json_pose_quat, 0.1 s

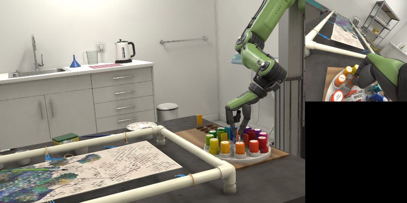R 348 -569 99, 4 -10 -99, -35 -93 8, 0, tips 16 38 124, 17 53 126, 7 45 65, -10 42 58. Base. Camera 1370 -1036 450, -96 18 -21, 20 98 -7
{"arm": {"position": [0.348, -0.569, 0.099], "rotation": [0.045, 0.982, -0.179, 0.027], "gripper": 0.000, "thumb": [0.016, 0.038, 0.124], "index": [0.017, 0.053, 0.126], "middle": [0.007, 0.045, 0.065], "ring": [-0.010, 0.042, 0.058]}, "base": [0.000, 0.000, 0.000]}

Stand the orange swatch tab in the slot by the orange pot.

{"arm": {"position": [0.348, -0.569, 0.094], "rotation": [0.040, 0.982, -0.180, 0.027], "thumb": [0.017, 0.043, 0.122], "index": [0.018, 0.046, 0.124]}}
